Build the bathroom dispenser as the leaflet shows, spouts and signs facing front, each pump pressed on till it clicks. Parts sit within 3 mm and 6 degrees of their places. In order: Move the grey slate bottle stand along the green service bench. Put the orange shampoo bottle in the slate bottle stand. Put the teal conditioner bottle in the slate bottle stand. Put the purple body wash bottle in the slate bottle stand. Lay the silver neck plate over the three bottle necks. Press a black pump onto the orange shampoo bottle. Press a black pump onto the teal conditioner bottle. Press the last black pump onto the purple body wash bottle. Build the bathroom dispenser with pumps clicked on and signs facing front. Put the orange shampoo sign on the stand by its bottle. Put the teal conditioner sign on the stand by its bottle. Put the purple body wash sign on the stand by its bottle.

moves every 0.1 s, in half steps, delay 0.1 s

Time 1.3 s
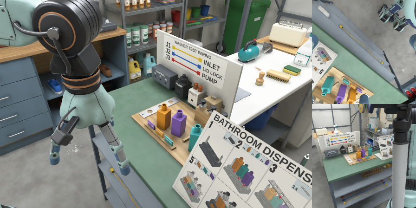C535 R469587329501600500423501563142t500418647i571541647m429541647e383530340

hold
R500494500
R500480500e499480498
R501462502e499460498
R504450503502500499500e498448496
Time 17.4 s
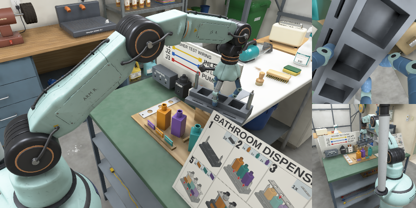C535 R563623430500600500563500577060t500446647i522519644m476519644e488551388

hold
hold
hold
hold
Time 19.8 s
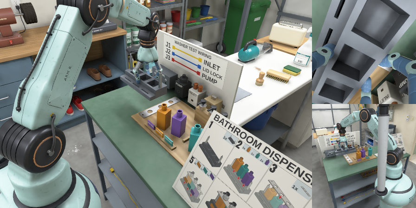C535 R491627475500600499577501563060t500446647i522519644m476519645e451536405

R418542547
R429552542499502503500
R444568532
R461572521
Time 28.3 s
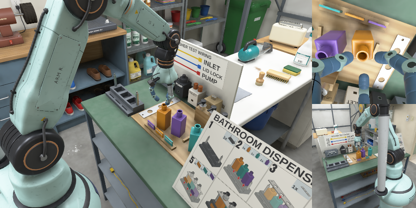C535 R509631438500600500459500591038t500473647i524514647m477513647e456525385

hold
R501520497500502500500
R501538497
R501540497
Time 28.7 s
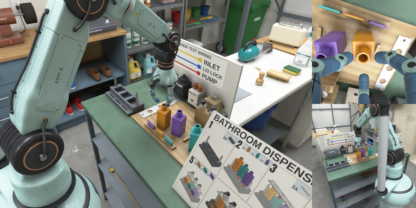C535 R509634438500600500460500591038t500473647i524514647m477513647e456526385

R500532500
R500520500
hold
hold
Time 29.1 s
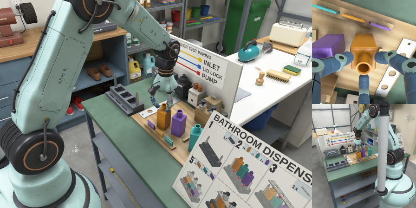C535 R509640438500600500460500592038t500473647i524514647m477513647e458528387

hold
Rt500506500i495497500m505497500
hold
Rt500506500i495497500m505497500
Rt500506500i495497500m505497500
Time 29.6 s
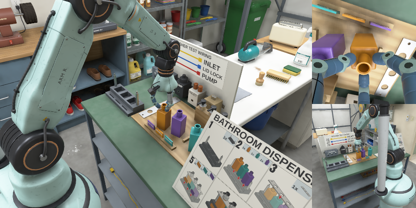C535 R509640438500600500460500592029t500478647i520511647m481511647e458528387

Rt500502499i498499499m502499499
Rt500507497i491495496m509495496
Rt500512494i485491492m515491492
Rt500510496i488492494m512493494
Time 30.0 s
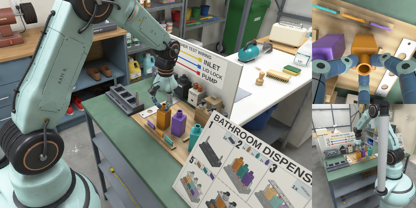C535 R509640438500600500460500592019t500482646i515509646m485508646e458528387

R500494500t500512495i486491492m514492493
R500482500t500513494i485490491m514492492
R500472500
R500470500t500512494i486490492
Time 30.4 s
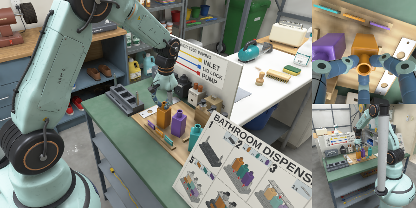C535 R509637438501600500460500592017t500483646i515509646m486508645e458527387

R500478500
R500490500t500513494i484489491m515492491
Rt500515493i483488490m517491490
hold
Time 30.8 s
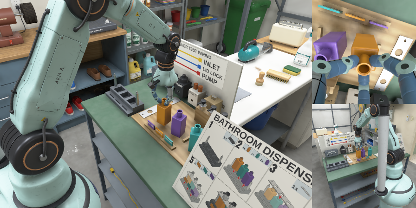C535 R509633438501600500460500592017t500483646i515509646m487508645e456526385

hold
R484484499t500514493m516490490
R464466500i484489490
R439464503500502500500t500513494m515491491
R417470508500504500500
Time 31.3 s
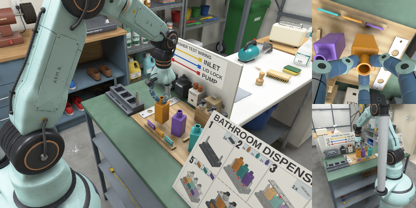C535 R507631438500600500460500591017t500483646i515509646m487508645e453524383

R405476511500504500500i485489491
R405482516498504501500
R406486526499506503500
R406490535499508503500
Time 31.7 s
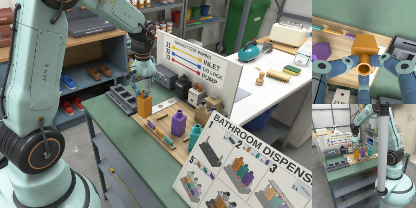C535 R486624440501600500462501593017t500483646i515509646m487508645e442518379

R410492544499510503500
R416494555501510502500
R428498567501510502500
R436498578501510502500
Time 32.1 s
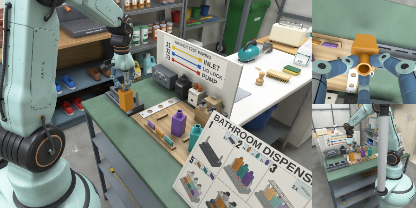C535 R468623448501600499468501595017t500483646i515509646m487508645e436518380

R447500586498508501500
R458502592500508500500t500513494i486489492m514492492
R470504597501508502500
R480506599501506502500
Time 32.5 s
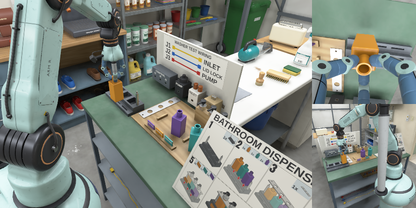C535 R455622466501600498475502597017t500483646i515509646m487508645e435523393

R490510598503504501500
R497514597
R502518590502502499500
R506522575
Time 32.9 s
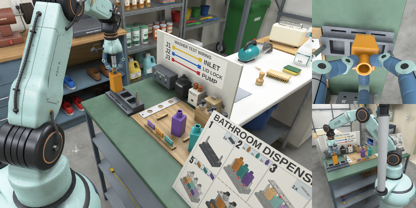C535 R451624490500600499479501598017t500483646i515508646m487508645e435536410

R505526551
R504528527
R503518510
hold
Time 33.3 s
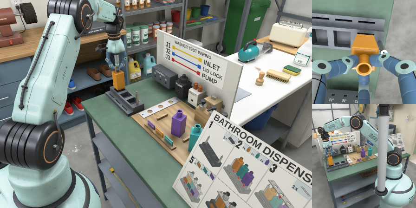C535 R452630502500600498480502598017t500483646i515508646m487508645e436547420

hold
hold
R500502500499500503500
R500506500t500512494i487489492m513491492
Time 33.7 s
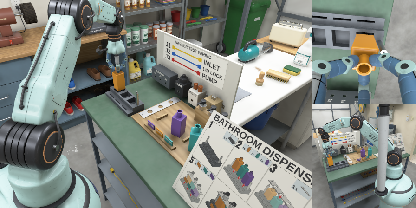C535 R452631503500600499480501598017t500483646i515508646m487508645e436547421

R500510500
R500510500
R500510500t500513494i486489492
R500510500
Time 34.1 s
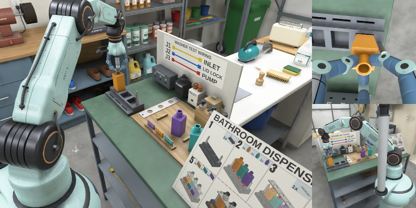C535 R452633503499600499480501598017t500483646i516508646m486507645e437548421

hold
hold
hold
R500506500
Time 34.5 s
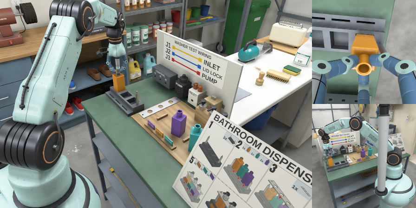C535 R452634503499600499480501598017t500483646i515508646m486507645e437548422

R500514500498500501500
R500518500
R500518500
R500516500
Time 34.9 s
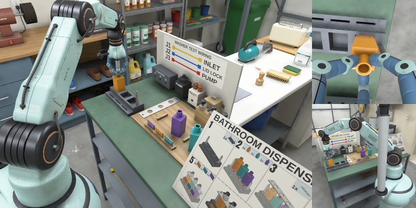C535 R452636503499600498480502598017t500483646i515508646m486507645e437549422

R500512500
R500506500
hold
hold
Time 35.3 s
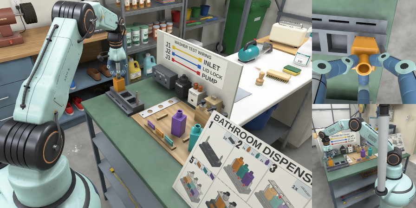C535 R452639503499600498480502598017t500483646i515508646m486507645e437550423

R500500500t500506497i493495496m507496496
Rt500499500i499500500m501500500
Rt500498500i502501500m498501500
Rt500496500i504502500m496502500
Rt500492500i508504500m492505500
Rt500492500i507504500m492505501
Rt500495500
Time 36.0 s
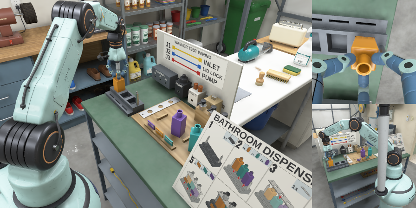C535 R452639503499600498480502598028t500477646i520510646m482510645e437550423

hold
R500488500i500501500
R501466497
R513452485
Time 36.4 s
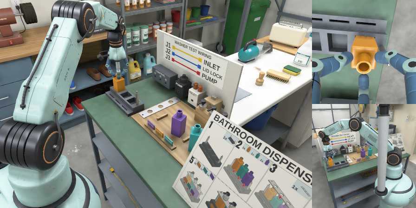C535 R452637503499600498480502598039t500472646i524514646m477513646e437550423

R532454464500502500500
R550464447500508500500
R564474431500516500500
R571484423500520500500
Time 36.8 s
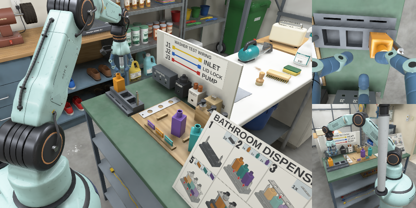C535 R460628494499600499484501599039t500472646i524514646m477513646e439542416

R572490420499522498500
R570494421499526498500
R572498420499530498500
R573500422497530499500
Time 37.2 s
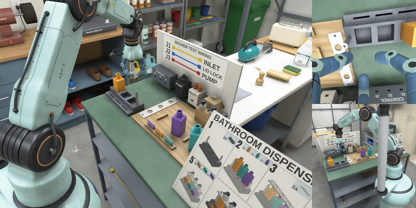C535 R474626478499600499500501600039t500472646i524514646m477513646e445532403

R573502422497530499500
R570504421499532498500
R572506420499534498500
R570506421499532498500
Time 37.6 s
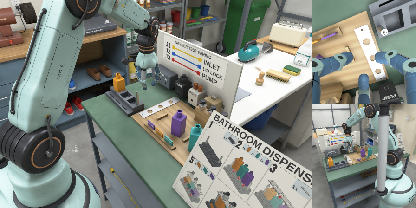C535 R492627458499600500527501596039t500472646i524514646m477513646e449527394

R571506423499532498500
R571506423499532498500
R572508420499530498500
R570508421499528498500
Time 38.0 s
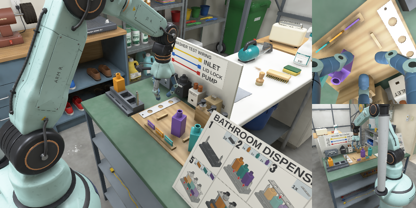C535 R506628442500600500547500588039t500472646i524514646m477513646e454525386

R572506420499526498500
R572506420499524498500
R571506423499520498500
R570506425499514498500
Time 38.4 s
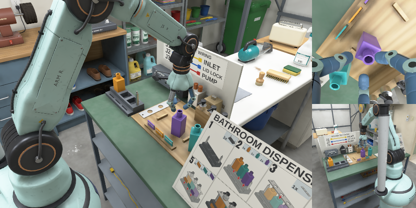C535 R522630424500600500564500577039t500472646i524514646m477513646e460525380

R567506427500508500500
R557506439
R541506456
R524502472
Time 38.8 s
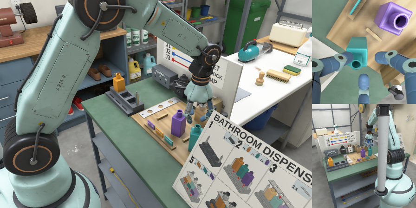C535 R537631407500600501569500572039t500472646i524514646m477513646e467527375

R510500488
hold
hold
hold
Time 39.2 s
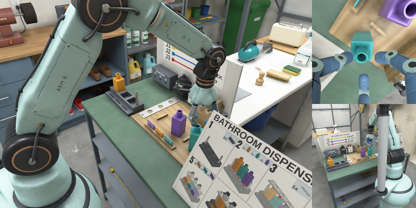C535 R539631405500600500569500572039t500472646i524514646m477513646e469528374

R501518497500504500500
R499536494500506500500
R500540496
R500532500
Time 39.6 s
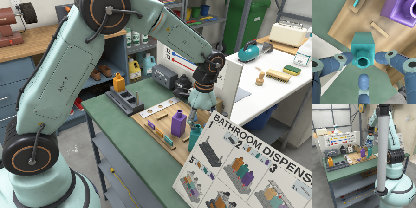C535 R539637404500600500571500570039t500472646i524514646m477513646e470529374

R500518500
hold
hold
hold
Rt500511500i490494500m509495500
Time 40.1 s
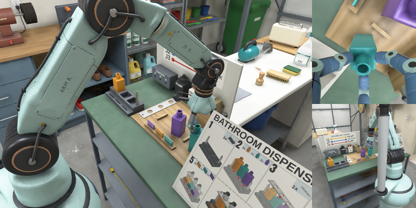C535 R539640404500600500571500570039t500472646i524514646m477513646e472530375

Rt500505498i494497498m506497498
Rt500503500i497499500m503499500
Rt500504501i497498501m503498501
Rt500503501i498499501m502499501
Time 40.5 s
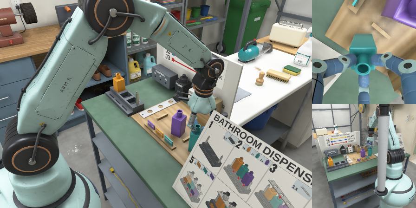C535 R539640404500600500571500570026t500478646i518511645m482510645e472530375

Rt500505500i496498500m504498500
Rt500507497i491495496m509495496
Rt500513494i484490491m516491491
R500494500t500515493i481489489m518489489
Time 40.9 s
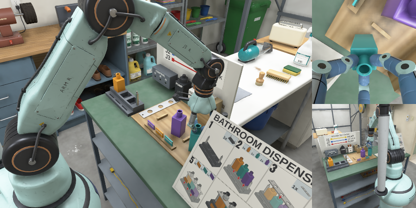C535 R539640404500600500571500570020t500482647i515509647m485509646e472530375

R500482500t500512494i484490491m515491491
R500472500i485492491m514492492
R500470500t500511495i486492492m513492493
R500478500t500510495m512492493
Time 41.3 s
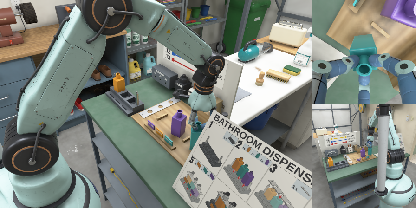C535 R539637404500600500571500570017t500483646i515508646m486508646e471529374

hold
Ri486493492
hold
hold
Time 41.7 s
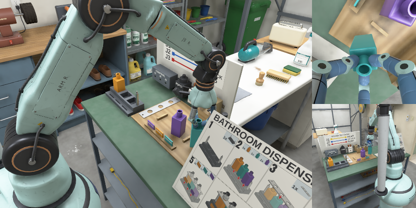C535 R539634404500600500571500570017t500483646i515508646m486508646e470528374

R479486499
R456472497
R429470497500496500500
R410478498498492501500
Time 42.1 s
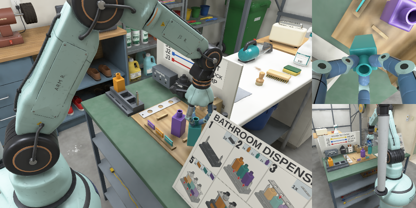C535 R535631404500600500571500570017t500483646i515508646m486508646e465525373

R400482500498490501500
R400484505500488500500
R397486508501484502500t500512494i485492492m513491492
R400490514499482503500
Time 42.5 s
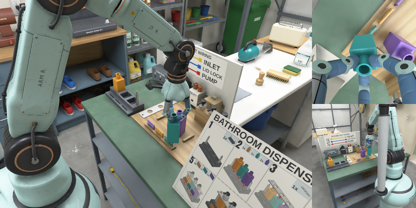C535 R516627404501600500567500574017t500483646i515508646m486508646e449517368

R400492523499480503500
R401492531499476503500
R406492540499474503500
R412494548501474502500
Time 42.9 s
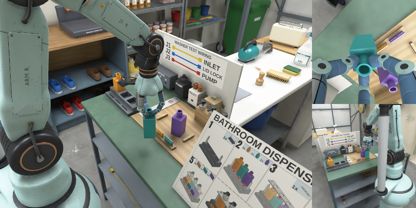C535 R491625409501600499553500585017t500483646i515508646m486508646e436513363

R416494559501472502500
R423494569500470504500
R432498580500470504500
R443498588501472502500
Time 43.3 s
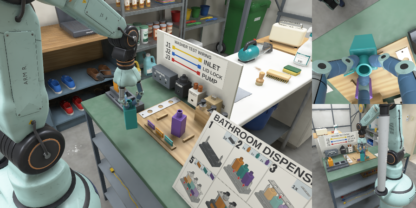C535 R473623422500600499534501594017t500483646i515508646m486508646e432513363

R453498595501472502500
R464500598502474504500
R474502602502478504500
R481502607501482502500
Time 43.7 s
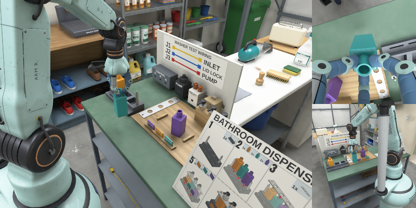C535 R462623442500600498514502599017t500483646i515508646m486508646e434515374

R490504605501484502500
R496508605503486501500
R500510605503490501500
R504510603
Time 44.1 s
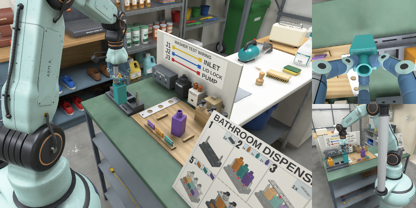C535 R460624465499600498501502600017t500483646i515508646m486508646e437523392

R508514594502498499500
R510520580
R509524554
R505526529
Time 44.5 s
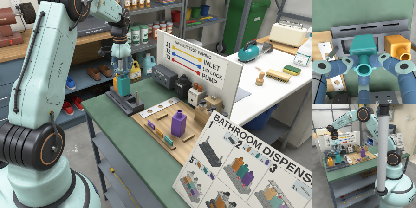C535 R461627485499600498499502600017t500483646i515508646m486508646e440535408

R504516512
hold
R500500500
hold
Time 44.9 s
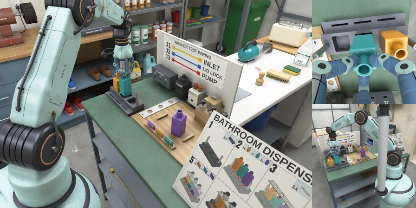C535 R462630489499600499499501600017t500483646i515508646m486508646e441538412

R500502500
R499504498
R499508498
R498510501
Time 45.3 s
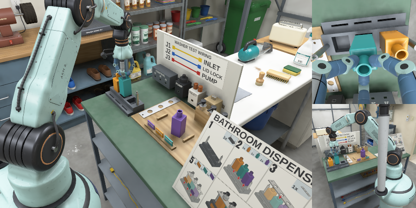C535 R462631489499600499499501600017t500483646i515508646m486508646e440538412

R498512501
R500516500
R500520500
R500522500
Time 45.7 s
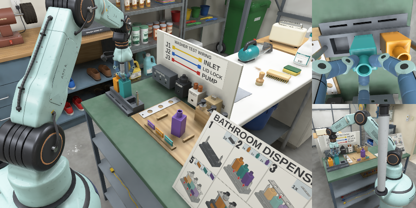C535 R462634489499600499499501600017t500483646i515508646m486508646e441539412

R500520500
R500518500
R500514500
hold
